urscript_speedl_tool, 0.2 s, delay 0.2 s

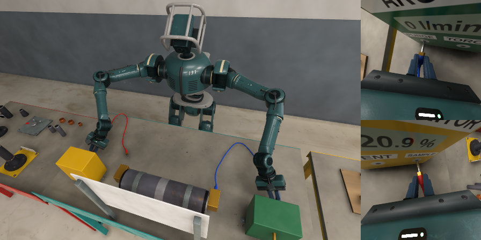R -576 866 615, -56 79 -27, -83 -50 25, 14. L 368 866 312, 32 78 -53, -83 50 24, 14. Base. Camera 918, -5 71 70, 100 7 0

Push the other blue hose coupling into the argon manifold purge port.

speedl(in_tool([0.007, -0.002, 0.001, 0.00, 0.00, 0.00]), a=5) # right
rq_move(255) # right
speedl(in_tool([0.007, 0.002, 0.003, 0.00, 0.00, 0.00]), a=5) # left
rq_move(255) # left
set_base([0.000, 0.000, 0.00])
